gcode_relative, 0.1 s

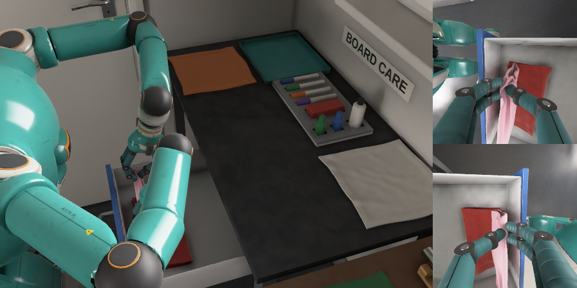R 325 -233 825, -31 -1 -95, -95 -2 31, 0, tips 0 -7 143, 12 8 145, -12 8 146. L 326 -38 809, -32 0 -95, 95 1 -32, 2, tips 0 9 143, 12 -10 146, -12 -10 146. Base. Camera 305 -833 1622, 21 70 -68, 96 -29 -1

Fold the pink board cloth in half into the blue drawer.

T1 G91 G1 X6.3 Y0.4 Z-3.2 A0.4 B0.4 C0.0 S0.0
T2 G91 G1 X4.2 Y-0.4 Z-2.7 A0.0 B0.5 C-0.1 S0.0
